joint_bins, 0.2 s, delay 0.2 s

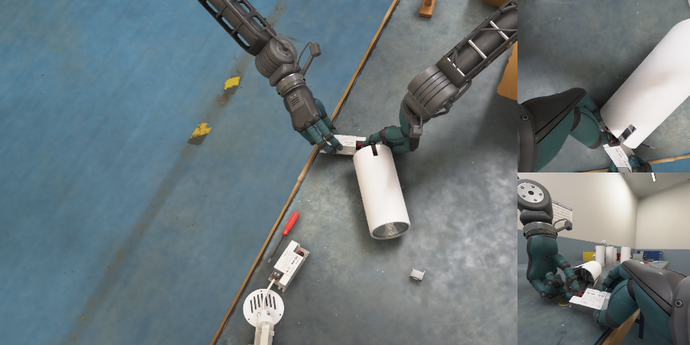R joints 40 7 -93 66 -69 -21 156, 473 209 26, 13 71 -69, 83 31 47, 34, tips 15 23 124, 23 73 125, 7 72 125, -10 43 56. L joints 30 64 -63 97 77 -53 134, 457 289 28, 25 -78 -58, 20 -54 82, 3, tips 15 -34 124, 16 -60 125, 7 -44 75, -10 -40 66. Torso joints 409. Base. Camera 1242 498 1352, -42 -27 -87, -42 90 -8

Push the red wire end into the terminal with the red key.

128 128 128 128 128 128 128 51 128 128 128 128 128 128 128 128 128 128 128 128 127 129 128 129 127 129 129 9 128 128 128 128 128 128 128 128 128 128 128 128 128 128 128 128
